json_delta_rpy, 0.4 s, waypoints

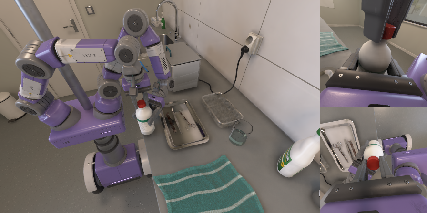R 244 308 192, -1 1 -100, 1 -100 -1, 34. L 257 298 116, 69 -70 -18, -71 -71 0, 71. Camera 696 304 598, -70 12 -70, 25 96 -8

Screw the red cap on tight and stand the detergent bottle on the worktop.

{"right": {"position": {"x": 0.3, "y": 0.0, "z": -6.8}, "rotation": {"roll": 0.0, "pitch": 0.0, "yaw": -3.3}, "grip": 0.00}, "left": {"position": {"x": -0.1, "y": 0.0, "z": 0.5}, "grip": 0.67}}
